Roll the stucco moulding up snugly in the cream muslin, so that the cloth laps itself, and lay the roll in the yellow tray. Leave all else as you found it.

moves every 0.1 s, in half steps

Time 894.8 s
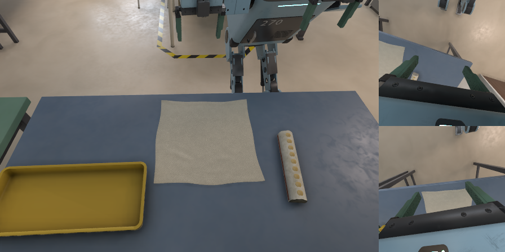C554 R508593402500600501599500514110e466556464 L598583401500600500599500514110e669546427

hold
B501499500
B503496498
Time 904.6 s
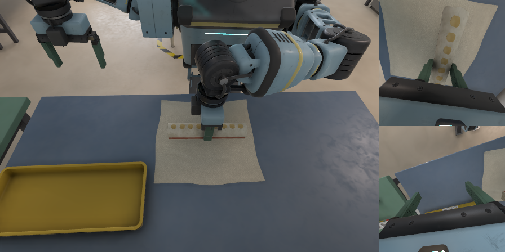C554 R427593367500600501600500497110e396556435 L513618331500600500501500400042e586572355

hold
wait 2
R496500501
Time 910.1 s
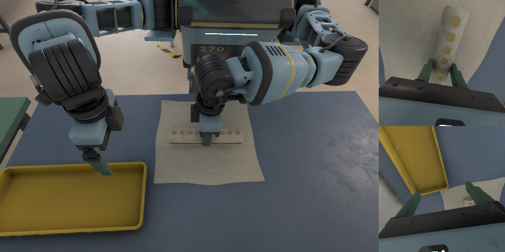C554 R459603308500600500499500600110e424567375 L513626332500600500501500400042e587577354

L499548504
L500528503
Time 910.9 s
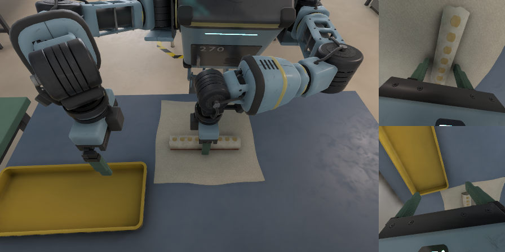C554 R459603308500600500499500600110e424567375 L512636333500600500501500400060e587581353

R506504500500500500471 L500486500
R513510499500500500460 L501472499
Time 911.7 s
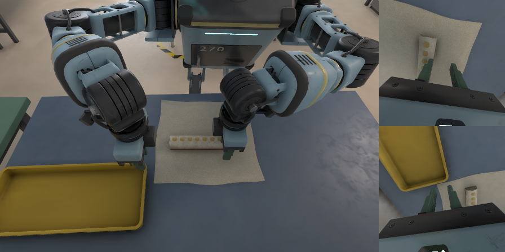C554 R475617307500600500498500600028e428571370 L528627320500600500501500400035e596577353

R552556496 L570514443
R547558496 L564520449
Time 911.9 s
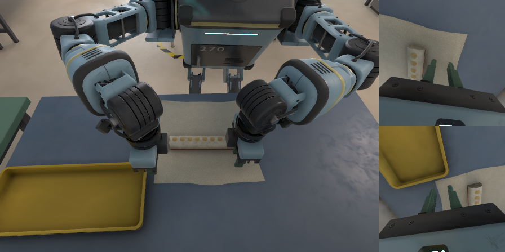C554 R480624307500600500498500600028e431574368 L535628314500600500500500400028e601578353

R534562498e514520489 L551530458
R521562499 L536538471
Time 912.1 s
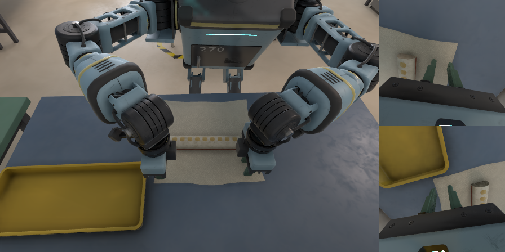C554 R483631307500600500498500600028e433577366 L540632310500600500500500400028e604580353

R510554499 L523538481e510514499
R504542499 L510530490
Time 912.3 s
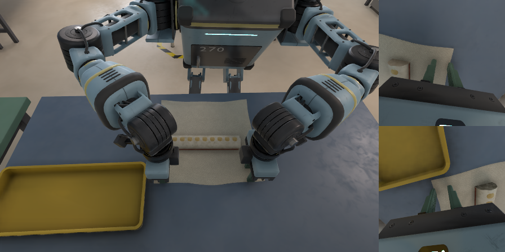C554 R484636306500600500498500600028e434579365 L542636308500600500500500400028e605582353

R503526500 L504522496
R501514501 L501514499
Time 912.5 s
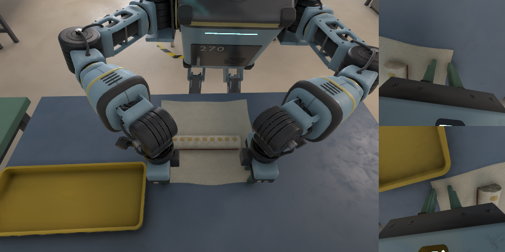C554 R484638307500600500498500600028e434580365 L542637308500600499500499400028e606583353

R500510500
L501510499
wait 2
R500510503500500500493 L501510501501500499494
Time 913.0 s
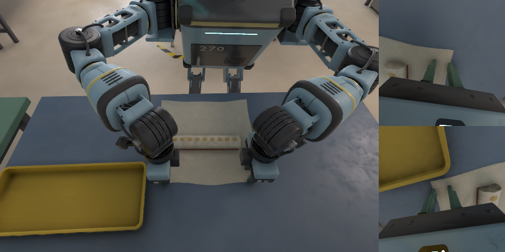C554 R485638307500600500498500600028e434580365 L542637308499600499500499400028e606583353

R500508506500500500490 L501508504501500499490
R500508508500500500490 L500508508500500500490
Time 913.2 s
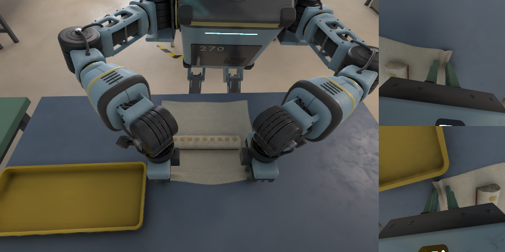C554 R485638307500600499498501600020e433580365 L543637308500600500500500400018e606583353

R498506510500500500491 L500506511500500500491
R498504510 L500504511501500499495
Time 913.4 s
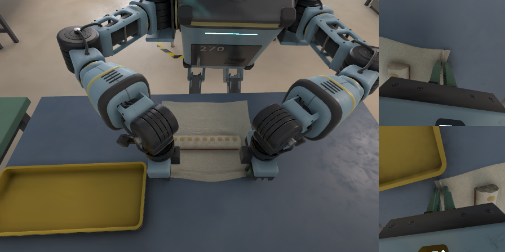C554 R485638308500600499498501600009e432580366 L543637309500600499500499400009e607583353

R498504507501500499497 L500504508
L499504504500500500503
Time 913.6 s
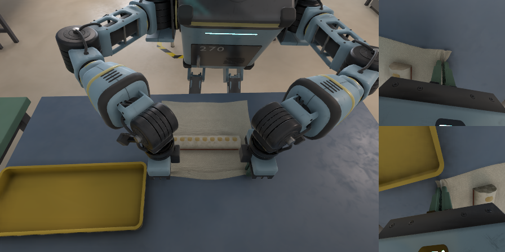C554 R485638309500600499498501600003e432580366 L543637310500600500500500400005e607583353

R499504501501500501506
hold
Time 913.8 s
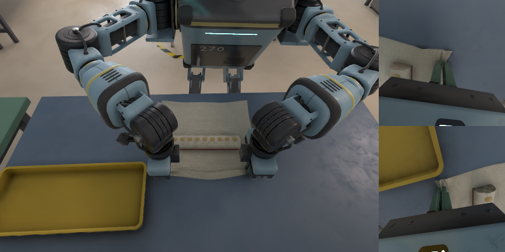C554 R485638309500600500498500600007e432580366 L543637310500600499500499400007e607583353

R500504500500500500495 L500504500501500499495
hold
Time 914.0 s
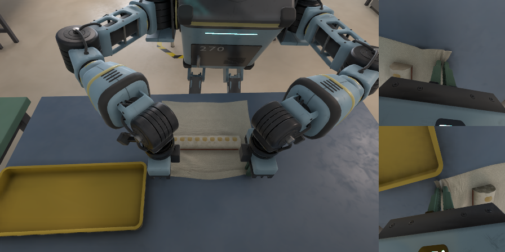C554 R485638309500600499498501600005e432580366 L543637310500600500500500400003e607583353

L500504500500500500500
hold
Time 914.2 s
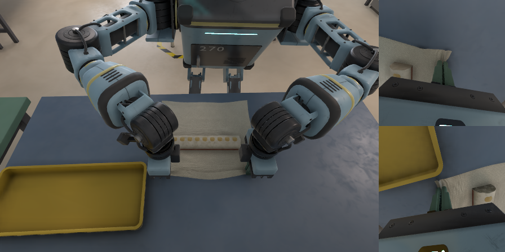C554 R485638309500600499498501600002e432580366 L543637311500600500500500400002e607583353

hold
hold
R499496501 L499496501
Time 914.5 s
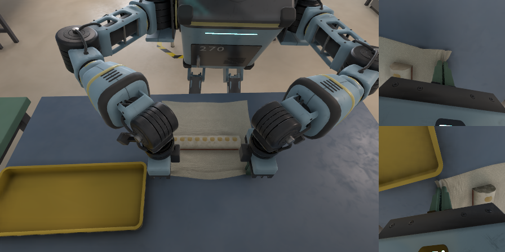C554 R485638309500600499498501600002e432580366 L543637311500600499500499400002e607583353

R498484507 L500484506
R498460516494500500500 L498462516494500500500
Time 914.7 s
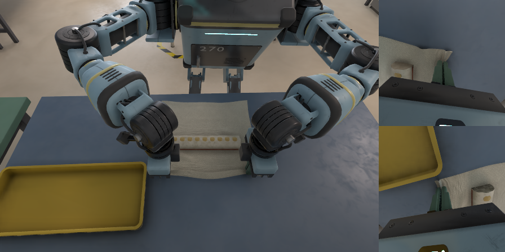C554 R485636310500600500498500600002e431580367 L543636311500600500500500400002e608582353

R500442528489500500500 L500446528489500500500
R499438545486500500500 L501442544486500500500
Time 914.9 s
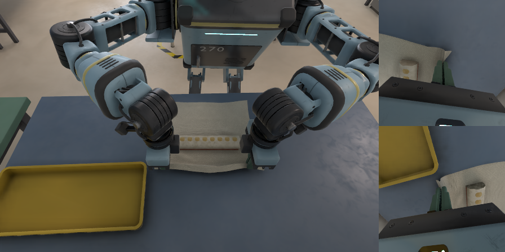C554 R484630313500600495498505600002e428577369 L542630314500600495500495400002e610579354

R499444559483500500500 L499448557483500500500e537454515
R498462572480500500500 L498464566477500500500e537462515
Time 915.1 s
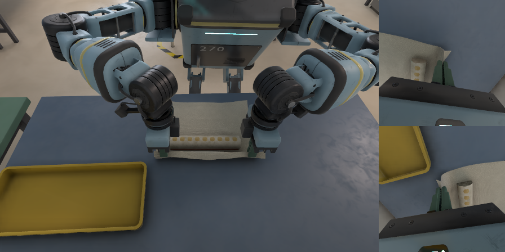C554 R484625317500600490498510600002e423574373 L543626318500600490500490400002e614575355

R498482578476500498500 L499482574476500498500e532472513
R499508576472500500500 L499506571475500500500
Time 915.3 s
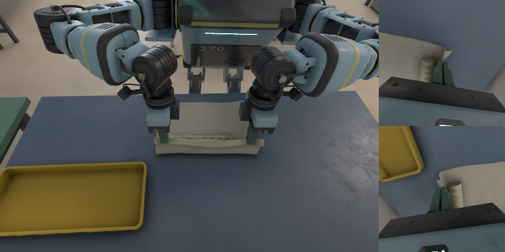C554 R484622328500598479498521598002e417573378 L542622328500598479500479402002e618572356

R499524568469500500500 L499520562470500501500
R499542551469500500500 L499536548467500501500
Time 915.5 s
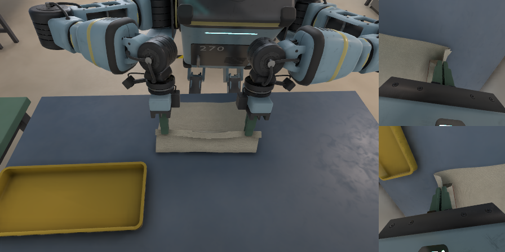C554 R484623334500595470498530595002e412574383 L542624333500596471500471404002e620571357

R498548533469500500500 L500540531469500500500
R498540516476500501500e486520511 L498534516476500498500
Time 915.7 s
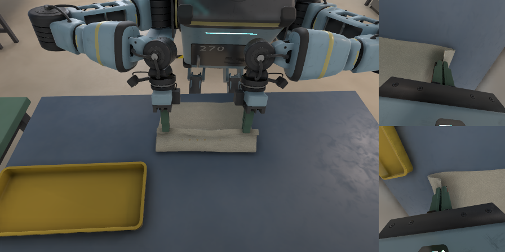C554 R484628338501591459498541591002e409577386 L542628338500591459500459409002e619571357

R500526506484500501516e497508503 L500522506484500498516
R501512501
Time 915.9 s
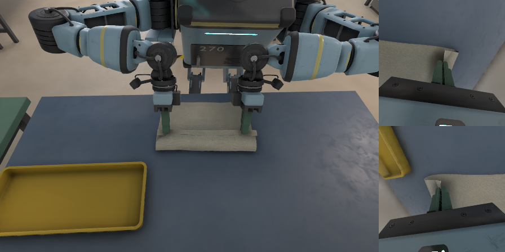C554 R484632340501587451498549587003e409578386 L542631339500587452500452413002e618572356

L500502500497500500500
hold
